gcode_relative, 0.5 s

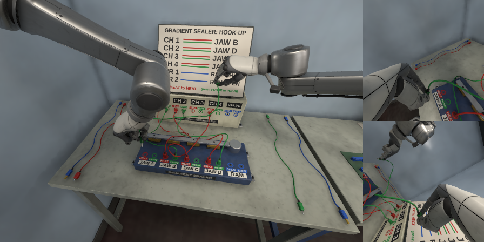R 683 -144 309, 49 38 -78, 7 88 47, 0, tips 17 38 134, 17 60 136, 7 49 67, -11 47 60. L 470 135 218, 18 -17 -97, -6 -98 17, 0, tips 17 -42 133, 18 -63 135, 7 -49 67, -12 -46 60. Base. Head 0 41. Camera 141 4 583, 75 0 -66, 0 -100 0

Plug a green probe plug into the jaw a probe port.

T1 G91 G1 X-0.2 Y-2.7 Z-0.2 A0.1 B0.0 C0.0 S0.0
T2 G91 G1 X-0.2 Y-2.5 Z0.4
M100 (base) 1.6 25.9 0.3
